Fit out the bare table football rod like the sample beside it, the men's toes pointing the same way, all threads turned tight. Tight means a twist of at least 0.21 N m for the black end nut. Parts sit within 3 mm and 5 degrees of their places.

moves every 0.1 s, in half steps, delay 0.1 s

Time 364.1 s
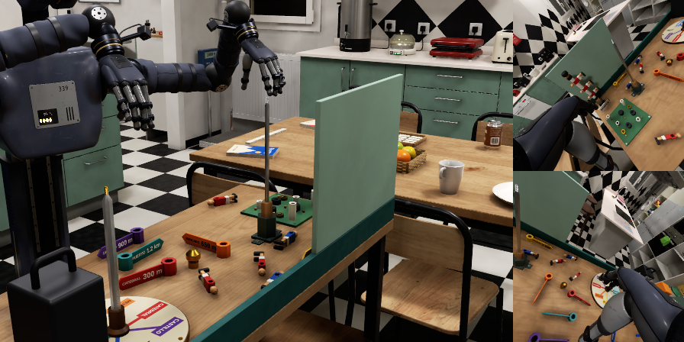C517 R435562563500600500565500424096t515488623i521606624m504606625r487607622l472604602e349533544 L500563661500600500435500576096t515512623i521394624m504394625r487393622l472396602e467567737

hold
B504500506
B514500520
B526501539
R510504498 L507504498 B536502553
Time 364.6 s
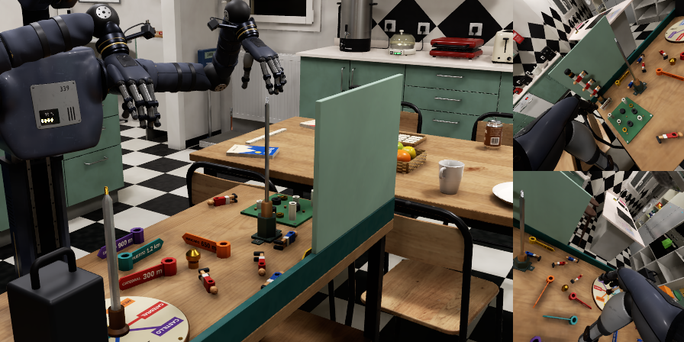C517 R443561564501600500569499427096t515488623i521606624m504606625r487607622l472604602e360533540 L502562666500600500431500573096t515512623i521394624m504394625r487393622l472396602e467567740

B541502558
B539502554
B532501545
B520501530
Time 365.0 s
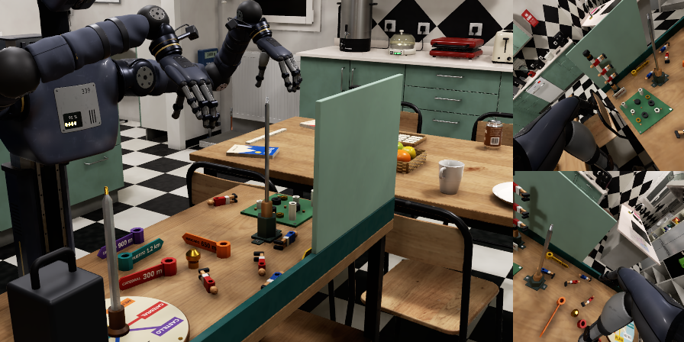C517 R469563569500600500579500438096t515488623i521606624m504606625r487607622l472604602e385533533 L513564677500600500421500562096t515512623i521394624m504394625r487393622l472396602e465567745

hold
R490496500 L493496499
hold
hold
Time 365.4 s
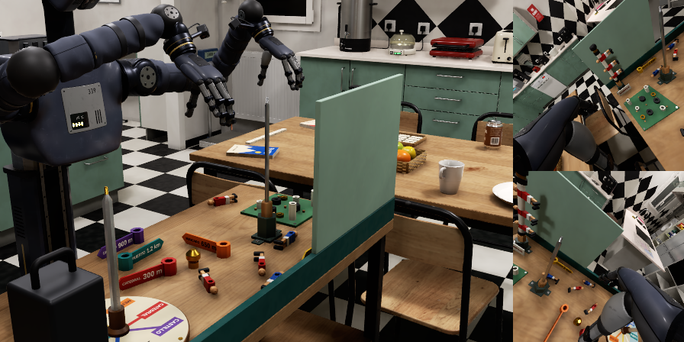C517 R473562571500600500581500441096t515488623i521606624m504606625r487607622l472604602e395533532 L514563681500600500419500559096t515512623i521394624m504394625r487393622l472396602e464567747

hold
hold
hold
hold
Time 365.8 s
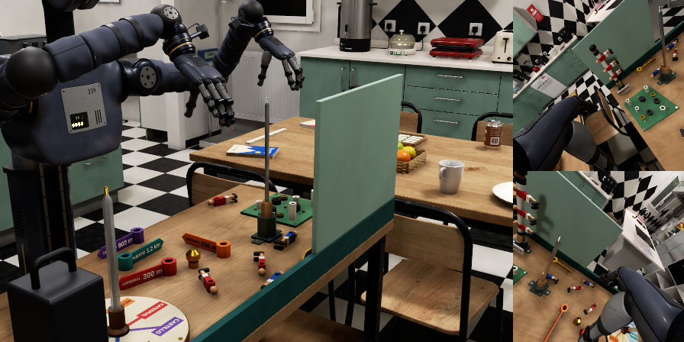C517 R474562570500600500581500441096t515488623i521606624m504606625r487607622l472604602e395533532 L514563681500600500419500559096t515512623i521394624m504394625r487393622l472396602e464567747

hold
hold
hold
hold
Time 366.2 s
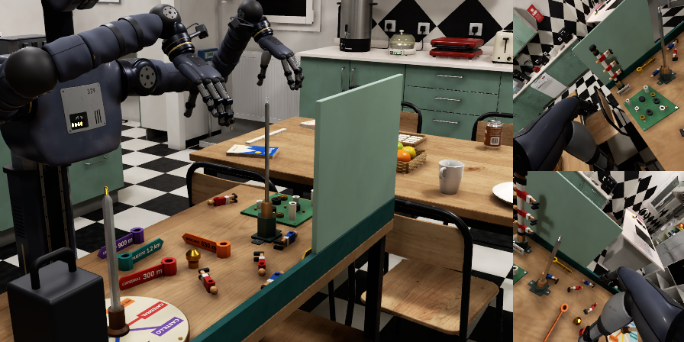C517 R473562570500600500581500441096t515488623i521606624m504606625r487607622l472604602e395533532 L514563681500600500419500559096t515512623i521394624m504394625r487393622l472396602e464567747

L498498496
L498498490497500500500
L497498485e507500495
L497498482496500502500e508500494
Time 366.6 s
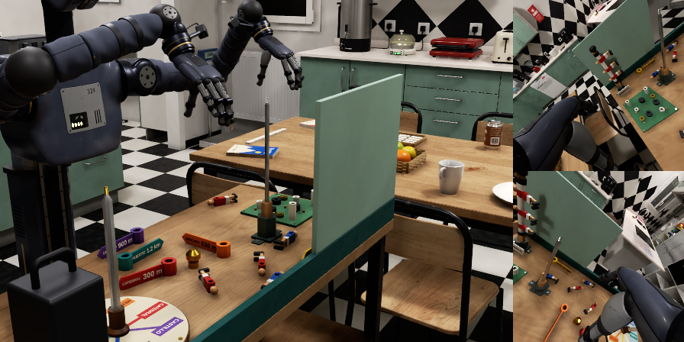C517 R473562570500600500581500441096t515488623i521606624m504606625r487607622l472604602e395533532 L513563679500600499419500559096t515512623i521394624m504394625r487393622l472396602e464566747

L497496479494500501500e507498495
L495496478494500501500e505496497
L493496474493500502500e507494495
L493494471493500502500e507490495
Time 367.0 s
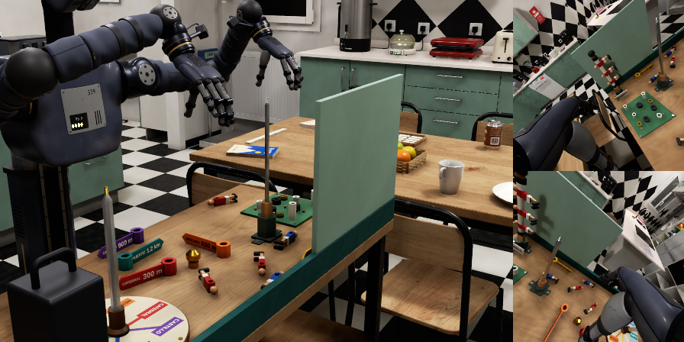C517 R473562570500600500581500441096t515488623i521606624m504606625r487607622l472604602e395533532 L513562675499600495419502559096t515512623i521394624m504394625r487393622l472396602e466566746

L491496470493500502500e505492497
L491496470492498504500e507490495
L491494470492498504500e507488498
L491494470492498504500e508488496
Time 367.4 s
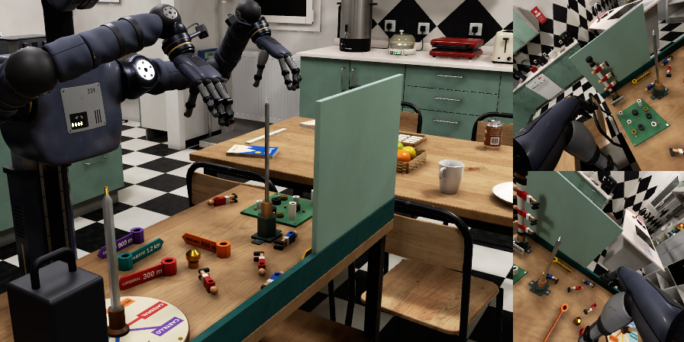C517 R473562570500600500581500441096t515488623i521606624m504606625r487607622l472604602e395533532 L511561668496599490419503558096t515512623i521394624m504394625r487393622l472396602e467563745

L490494471492496504500e507490498
L487494471491496505500e504488498
L488496474491496505500e503488500
Re500500500 L489496475491496505500e499486502
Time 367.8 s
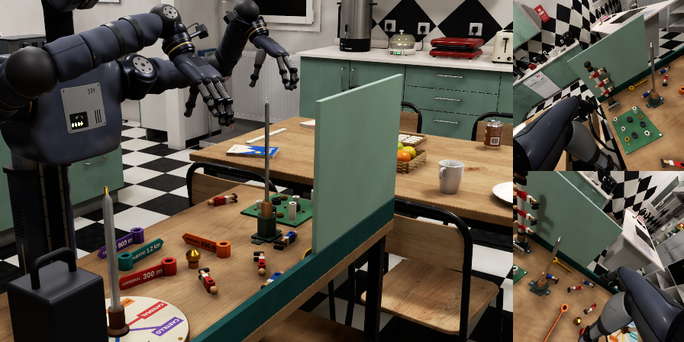C517 R473562570500600500581500441096t515488623i521606624m504606625r487607622l472604602e395533532 L508560661494598484417504556096t515512623i521394624m504394625r487393622l472396602e468561744

L489496478491494505500e499488504
Re499500502 L490496481492494506500e497488503
L488500483491494508500e496486505
L490496484491494508500e493492502
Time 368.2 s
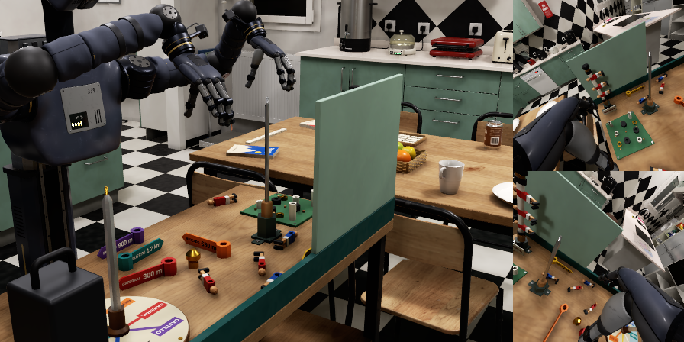C517 R473562570500600500581500441096t515488623i521606624m504606625r487607622l472604602e395533532 L506560656490597476414504552096t515512623i521394624m504394625r487393622l472396602e467558745

L491498485491494508500e493492502
L492500488492494506500e492494504
L490502490492494506500e495496503
L492500491492496506500e496500502
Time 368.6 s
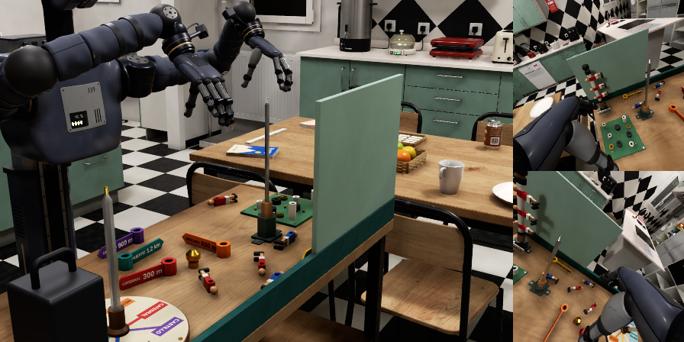C517 R473562570500600500581500441096t515488623i521606624m504606625r487607622l472604602e395532531 L504559654486595470412502548096t515512623i521394624m504394625r487393622l472396602e467556745

L494500492493496505500e497500500
L497500495493496505500e497498500
L497500495496496505500
L495500496496496505500e497498500
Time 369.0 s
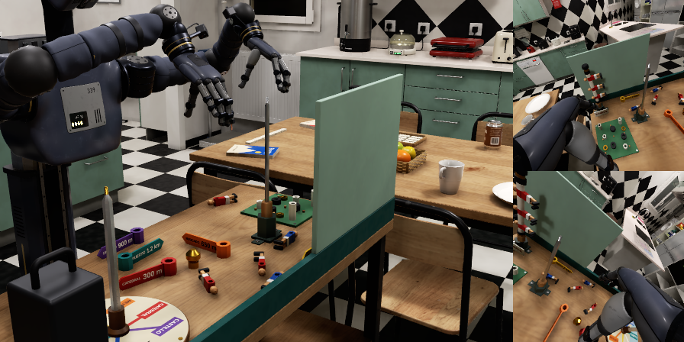C517 R473562570500600500581500441096t515488623i521606624m504606625r487607622l472604602e395532532 L503559652483592465411501545096t515512623i521394624m504394625r487393622l472396602e466556746

Le496498502
L498500499
hold
hold
hold
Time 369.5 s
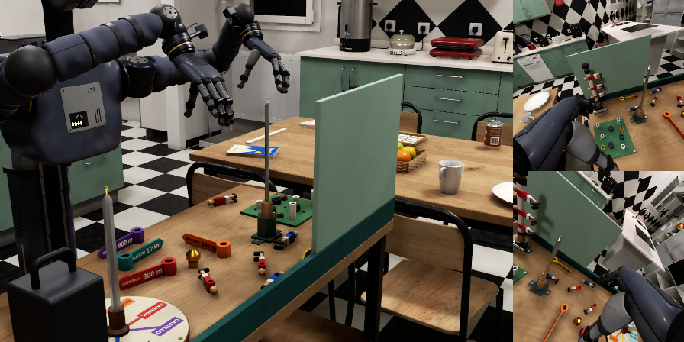C517 R473562570500600500581500441096t515488623i521606624m504606625r487607622l472604602e395532532 L502559651482592464410500544096t515512623i521394624m504394625r487393622l472396602e466556746

Lm500502500
Li498500500m500519499r500511501l500502501
Li496500500m500544485r500542494l502524507
Li495500500m501554462r502563467l506554496
Lm502539457r503549448l507560468
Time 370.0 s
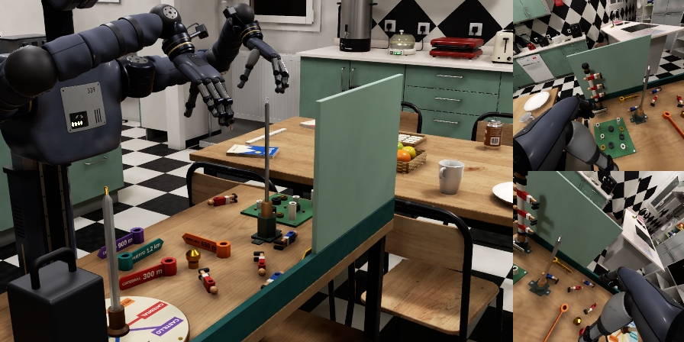C517 R473562570500600500581500441096t515488623i521606624m504606625r487607622l472604602e395532532 L502559651482592464410500544085t515512623i518395624m504429616r487425619l473412608e466556746

Li498500500m502516470l505537455
Lm501504488l501510466
Lm500501494l500500486
Lt500499500i500501500m500500496r500500495l500499494
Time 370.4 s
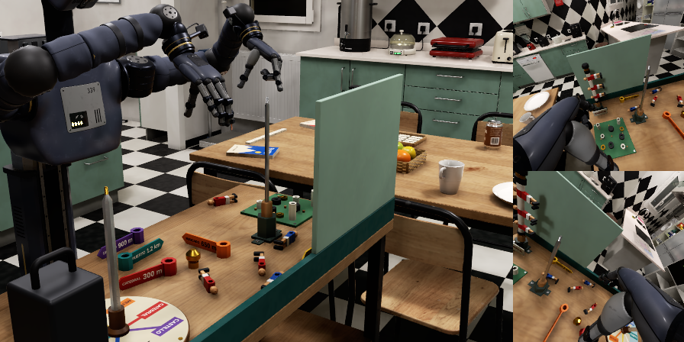C517 R473562570500600500581500441096t515488623i521606624m504606625r487607622l472604602e395532532 L502559651482592464410500544072t515512623i515395624m506456579r490460571l479462566e466556746

R493502486503502497500 L501512498499496502500t500491501i500509501m500500497
R483508468509504492500 L504534501499492502500t500486501i500512501
R472514440517508486500 L509560502500488500500t500486499i500515495
R459518414525514479500 L512578502501484498500t500488493i500514489
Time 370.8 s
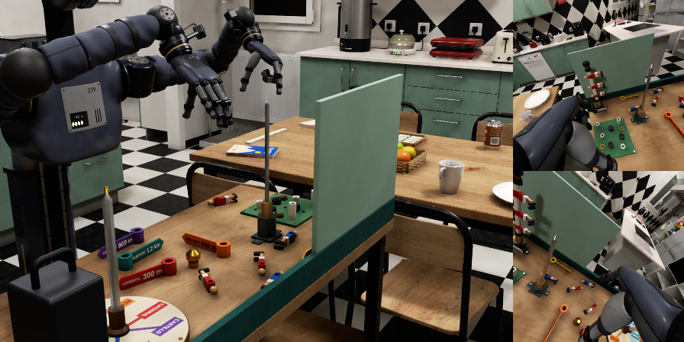C517 R472563568503600503580500440096t515488623i521606624m504606625r487607622l472604602e392534528 L503563651483591463409499541059t515504624i515404625m506456575r490460566l479461560e464556747

R449522401528516476500 L514588501500482500500t500487485i500513483
R449524398528514476500 L513592503500480500500t501490485i501511488
R456522415525512479500 L515594504498480499500t501489489i501510494
R468516438520510485500 L516592506498482499500t500495497i500501500
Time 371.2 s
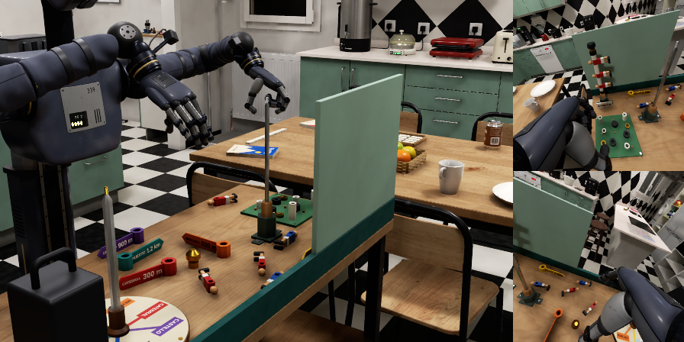C517 R463567548521596520573499432096t515488623i521606624m504606625r487607622l472604602e369546514 L506581652488591461404499529031t516486611i516423609m506456575r490460566l479461560e458553752

R482510465512506492500 L518592507500482500500t500489497i501508497m500500497r500499498l500499498
R494504485 L518594507500480500500t500496499i500503500m500500499r500499500l501500500
L517594504500480500500m500500501
L516592503500480500500r500500501l500500501
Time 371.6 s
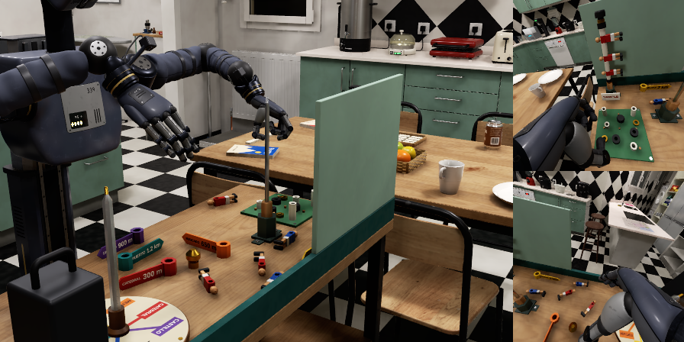C517 R459569540529591529570500428096t515488623i521606624m504606625r487607622l472604602e357552511 L510604653494591459401500514017t516476606i517431607m506456573r490460566l479461559e460554751

L516590503501480498500i500503499
L516590503501480498500t501492498i502510496m500500497r500500497l500500498
L515582504500484500500t501499500i500499500m500500499r499500500l501500500
L510566503500486500500m500500501r500500501
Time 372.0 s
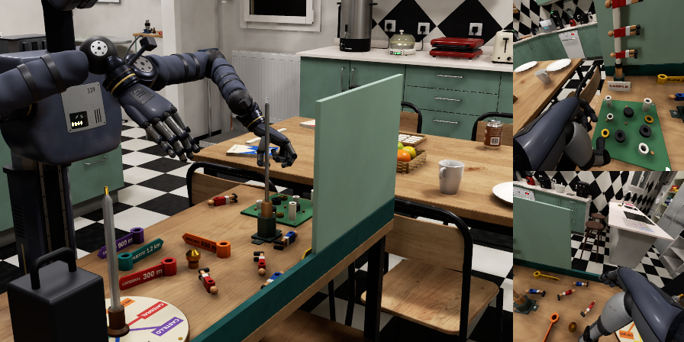C517 R459569540529591528570500428096t515488623i521606624m504606625r487607622l472604602e357552511 L514624653500591459400500500012t517473605i518436605m506456573r490460565l479461559e465560747

L506540502t500504501m500500502l500500501
L503516500
hold
hold
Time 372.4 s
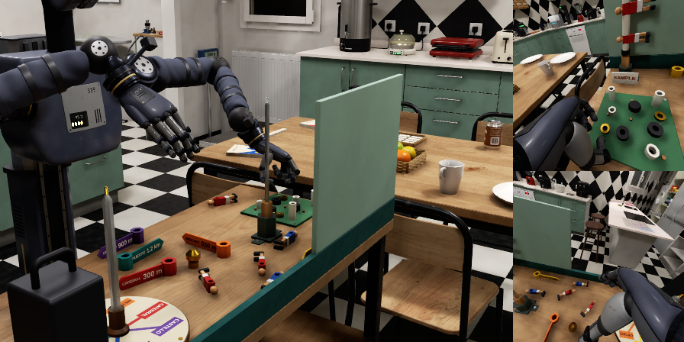C517 R459569540529592528570500428096t515488623i521606624m504606625r487607622l472604602e357552511 L515631654502591459400500495018t517476606i517430608m506456574r490460566l479461560e466563746

hold
hold
L505510494500498500500
L510524488
L513536485
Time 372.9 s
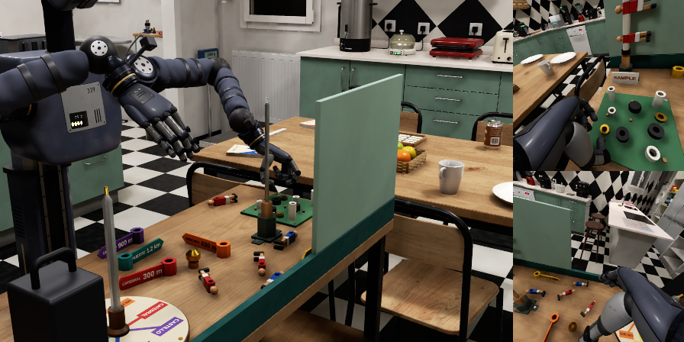C517 R459569540529592528570500428096t515488623i521606624m504606625r487607622l472604602e357552511 L516633653502591459400500494018t517476606i517430608m506456574r490460566l479461560e467564745

L514538486t500496500i500504500
L510534490t500495500i500505500
L504526495
L500516500i500505500
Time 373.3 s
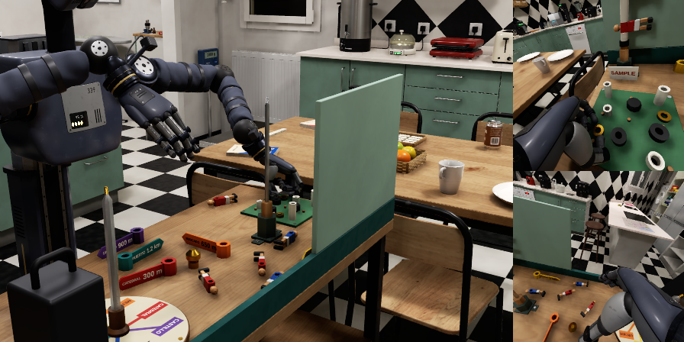C517 R459569540529592528570500428096t515488623i521606624m504606625r487607622l472604602e357552511 L518641650502591459400500494012t517472606i517434608m506456574r490460566l479461560e470570741

Lt500499500i500505500
Lt500498500i500505500
Lt500501500i500501500
L500498500t500499499i500502499m500500499r500500499l500500499
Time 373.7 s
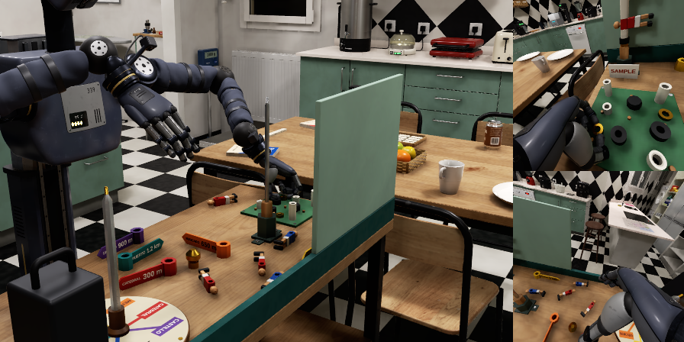C517 R459569540529592528570500428096t515488623i521606624m504606625r487607622l472604602e357552511 L518641650502591459400500494009t517471606i518437608m506457574r490460566l479461560e470570741

L500484500t500496498i501504497m500500497r500500497l500500497
L500464497t500495498i501505497l501500497
L496438486t500498499i500503498m500500497r500500497
L494420472t500500499i500502500m500500497r500500497l501499497
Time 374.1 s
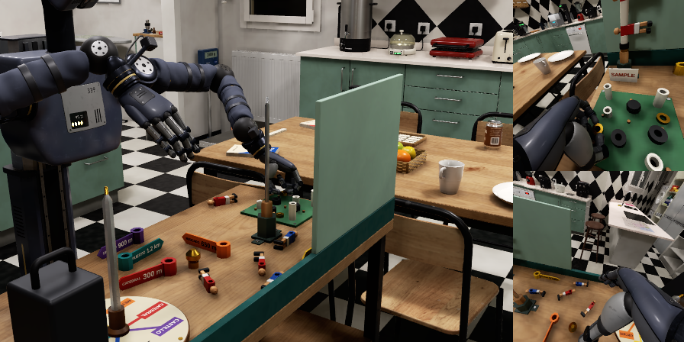C517 R459569540529592528570500428096t515488623i521606624m504606625r487607622l472604602e357552511 L518636650502591459400499494008t518470606i518438607m506456572r490460563l479461557e470569742

L492412457m500500497e517492486
L488412446m500500497r500499497
L489410441t500498500i501504499l500499499
L489412441
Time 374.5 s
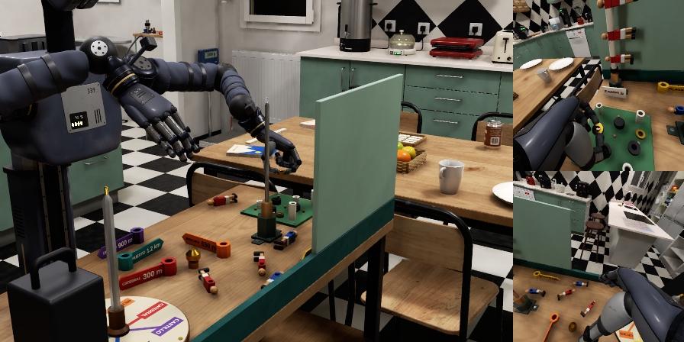C517 R459569540529592528570500428096t515488623i521606624m504606625r487607622l472604602e357552511 L516617640502591459400500494009t518471605i518438608m506456568r491459560l479460554e473568739

L489412441
L489414441
L489414441
L489412441
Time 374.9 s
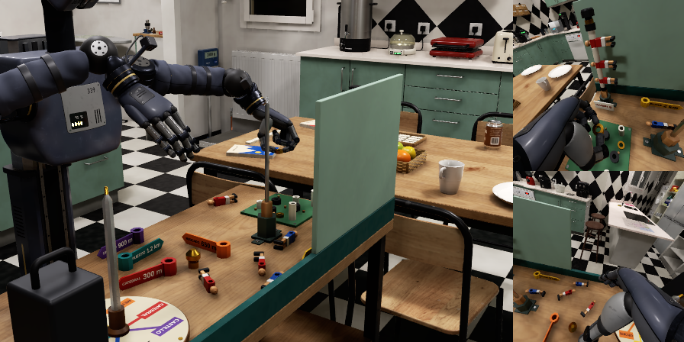C517 R459569540529592528570500428096t515488623i521606624m504606625r487607622l472604602e358552511 L513596626502591459400500494008t518470606i518438608m506456567r491459559l479459554e483570723

L489412441
L489412441e536474418
L487414443e531466422
L487414443
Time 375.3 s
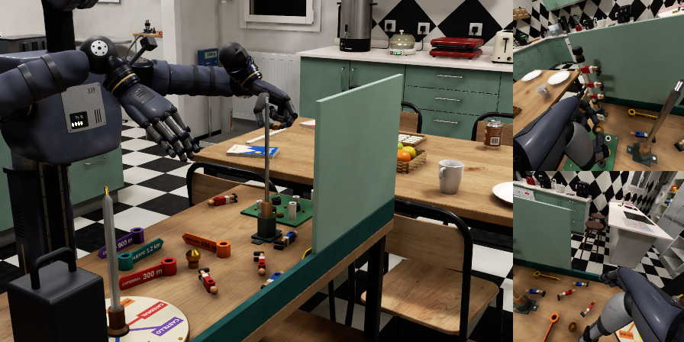C517 R459569540529592528570500428096t515488623i521606624m504606625r487607622l472604602e358552511 L511577613502591459400500494008t518470606i518438608m506456567r491459559l479459554e491565706

L487412443
Re500502500 L489412441e515452419
L489414441e506430430
L489420444e499420442
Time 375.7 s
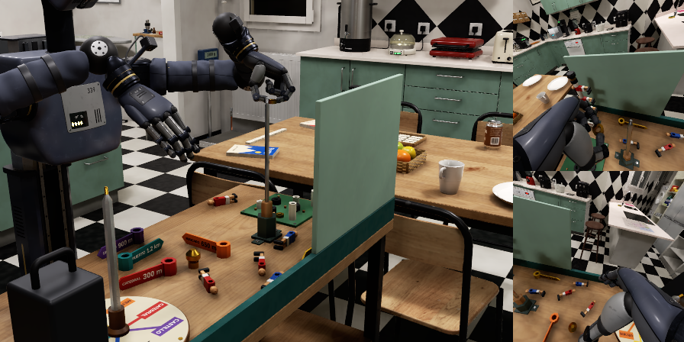C517 R459570540529592528570500428096t515488623i521606624m504606625r487607622l472604602e357552511 L509561602502591459400499494008t518470606i518438608m506456567r491459559l479459554e494558692

L488444451e494434456
L490476458
L494506466
L497520472
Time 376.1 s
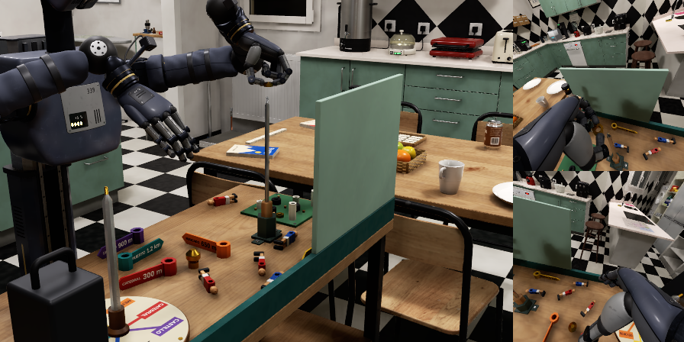C517 R458569540529592528570500428096t515488623i521606624m504606625r487607622l472604602e358552511 L506551592502591459400500494008t518470606i518438608m506456567r491459559l479459554e493545682

L498518483
hold
hold
hold
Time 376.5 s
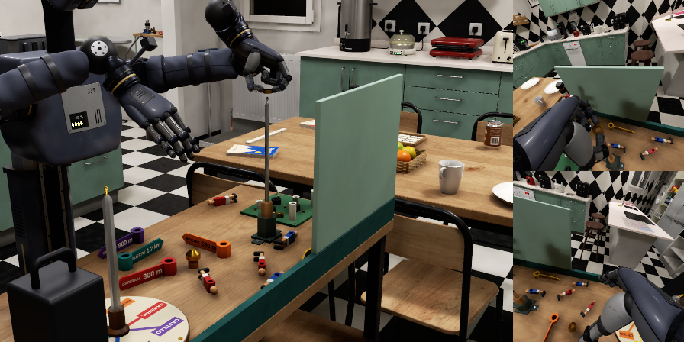C517 R459569540529592528570500428096t515488623i521606624m504606625r487607622l472604602e358552511 L506554589502591459400500494008t518470606i518438608m506456567r491459559l479459554e493546679

L500512503
L500524500
L500530500
L499530502
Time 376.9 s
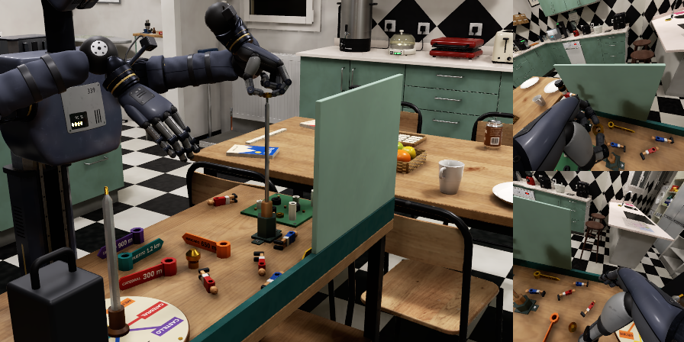C517 R459569540529592528570500428096t515488623i521606624m504606625r487607622l472604602e358552511 L506558589502591459400500494008t518470606i518438608m506456567r491459559l479459554e494549679

L499532502
L500538500
L500556500e503526515
L500578500e503536518
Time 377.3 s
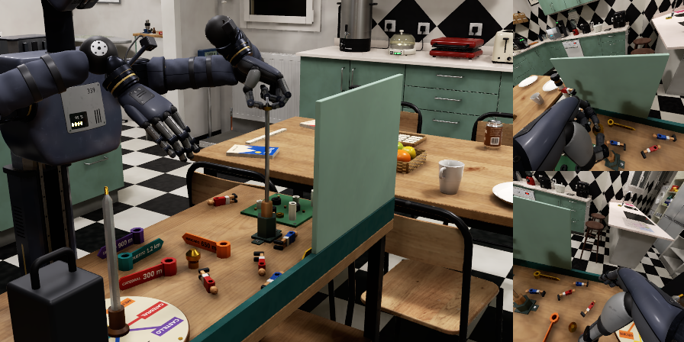C517 R459569540529591528570500428096t515488623i521606624m504606625r487607622l472604602e358552511 L506567589502591459400500494008t518470606i518438608m506456567r491459559l479459554e494553681

L500594500e502542520
L500602500
L500604500
L498600499
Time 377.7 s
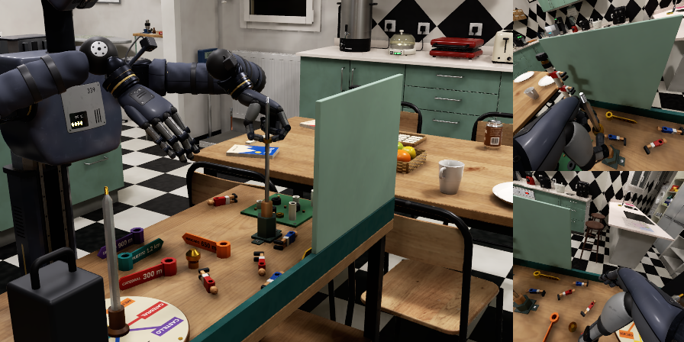C517 R459570540529592528570500428096t515488623i521606624m504606625r487607622l472604602e357552511 L506586589502591459400500494008t518470606i518438608m506456567r491459559l479459554e494561684

L497602500
L500602500e494544511
L500594500e494536511
L500582500
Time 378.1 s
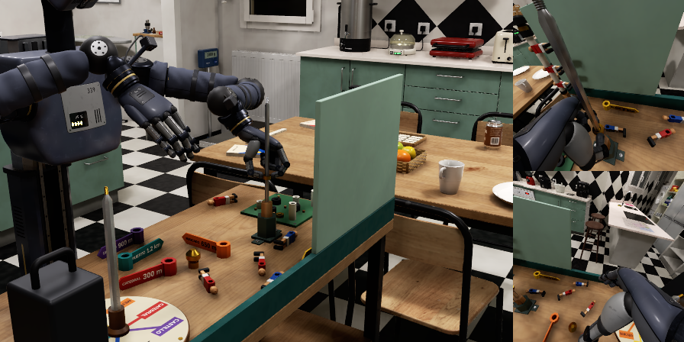C517 R459569540529592528570500428096t515488623i521606624m504606625r487607622l472604602e357552511 L506608589502591459400500494008t518470606i518438608m506456567r491459559l479459554e493571687

L500560500
L500538500
L500516500
L499506502
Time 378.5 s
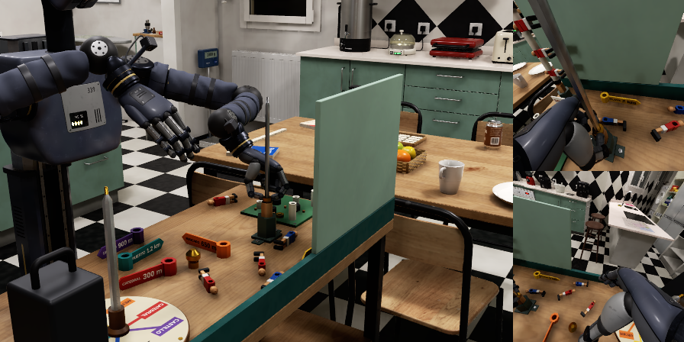C517 R459569540529592528570500428096t515488623i521606624m504606625r487607622l472604602e357552511 L506619589502591459400500494008t518470606i518438608m506456567r491459559l479459554e492577687

hold
hold
Lt500499499i500503498
Lt500499500i500501500
Lt500501500i500499500
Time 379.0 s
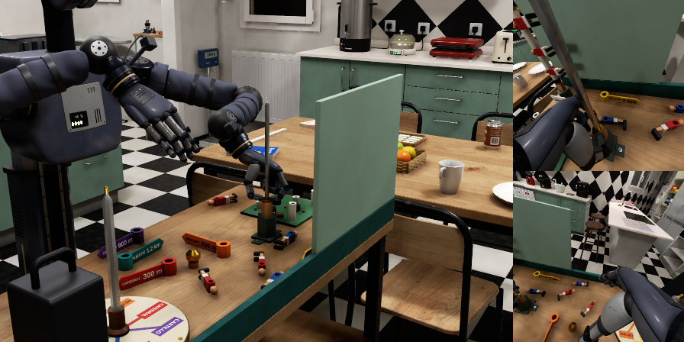C517 R459569540529592528570500428096t515488623i521606624m504606625r487607622l472604602e357552511 L506620589502591459400500494008t518470606i518438608m506456567r491459559l479459554e492578687

Lt500503500i500498500
Lt500504501i500497500
Lt500505500i500496500
Lt499503500i499494500m500500503r500500502l500501502
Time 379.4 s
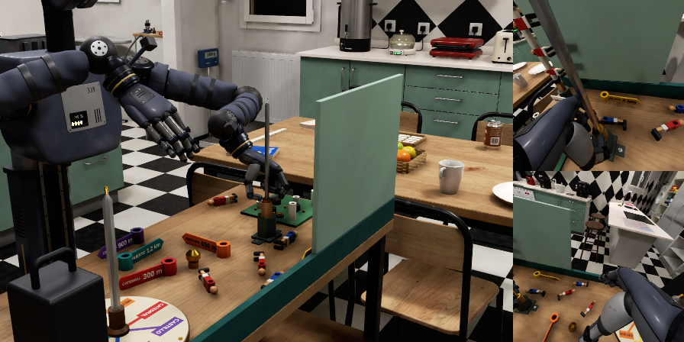C517 R459569540529592528570500428096t515488623i521606624m504606625r487607622l472604602e357552511 L506620589502591459400500494012t518473607i518435609m506456567r491459559l479459554e492578687

Li499496499m500500505l500501504
Lm500500505l500501504
Lm500500504r499500502l500501503
L499498502l500500502
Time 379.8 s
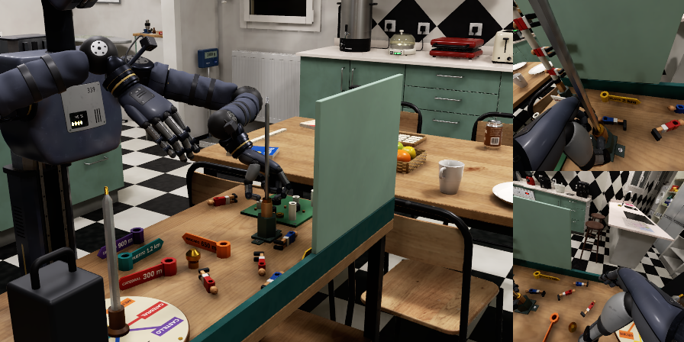C517 R459569540529592528570500428096t515488623i521606624m504606625r487607622l472604602e357552511 L506620589502591459400500494017t517476607i517430608m506457572r491459561l479460557e492578687

L500488510r500500502
L499476523r500500502
L498464537r500500502
L496458546
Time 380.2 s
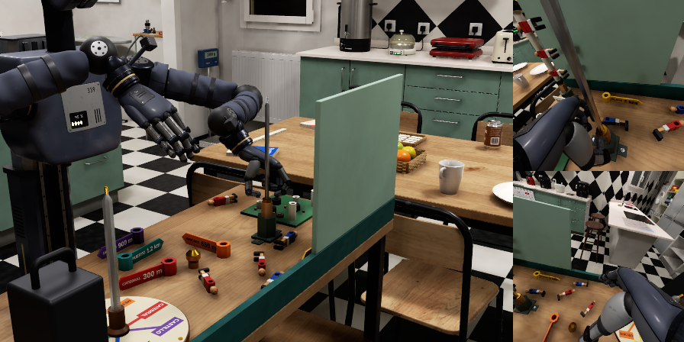C517 R459570540529591528570500428096t515488623i521606624m504606625r487607622l472604602e357552511 L506616592502591459400500494018t517476607i517430608m506457574r490459564l478460559e492576692

L497464542r500501501
L497474532r500501501
L499486517e500484518
hold
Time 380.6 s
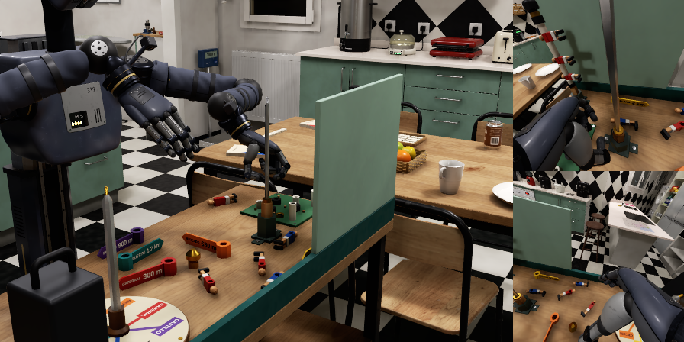C517 R459569540529592528570500428096t515488623i521606624m504606625r487607622l472604602e357552511 L505610600502591459400500494018t517476607i517430608m506457574r490460566l478460559e492573698

hold
hold
hold
Lt500502504i499496506
Lt501511513i498486515
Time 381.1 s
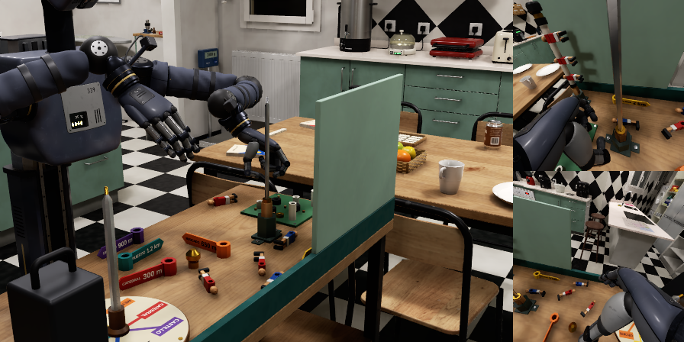C517 R459569540529592528570500428096t515488623i521606624m504606625r487607622l472604602e358552511 L505609601502591459400500494018t517476607i517430608m506457574r490460566l478460559e492572699

Lt500524517i498473516
Lt499531511i500471508
Lt499523503
Lt498511499
